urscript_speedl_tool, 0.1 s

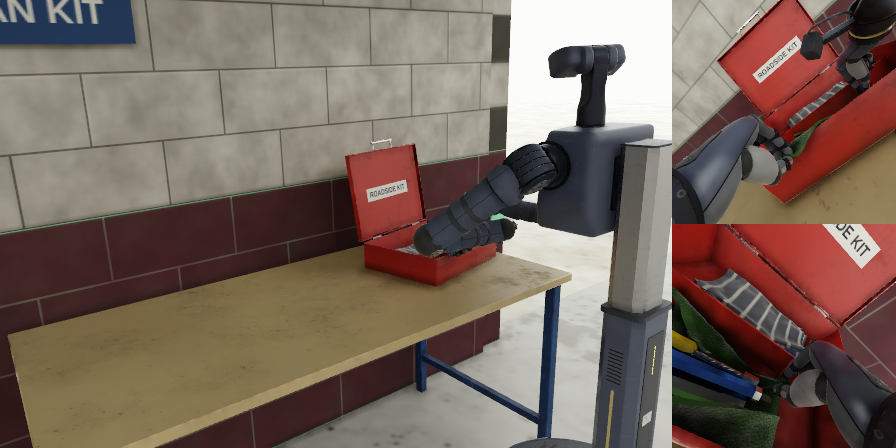R 456 646 2023, -9 99 9, -71 -12 69, 0, tips 15 39 125, 16 54 126, 7 45 63, -10 43 56, -22 41 51. L 395 591 1786, -31 88 37, 57 48 -67, 0, tips 16 -45 122, 20 -58 125, 4 -56 124, -13 -53 122, -28 -54 109. Base. Camera 697, -1 25 97, 100 4 0

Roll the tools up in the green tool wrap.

speedl(in_tool([0.005, 0.010, -0.021, 0.06, 0.08, 0.00]), a=5) # right
rq_move(255) # right
set_thumb([0.000, 0.000, 0.000]) # right
set_index([0.000, 0.000, 0.000]) # right
set_middle([0.000, 0.000, 0.000]) # right
set_ring([0.000, 0.000, 0.000]) # right
set_little([0.000, 0.000, 0.000]) # right
speedl(in_tool([0.000, 0.000, 0.000, 0.00, 0.00, 0.00]), a=5) # left
rq_move(255) # left
set_thumb([0.000, 0.000, 0.000]) # left
set_index([0.000, 0.000, 0.000]) # left
set_middle([0.000, 0.000, 0.000]) # left
set_ring([0.000, 0.000, 0.000]) # left
set_little([0.000, 0.000, 0.000]) # left
set_base([0.000, 0.000, 0.00])
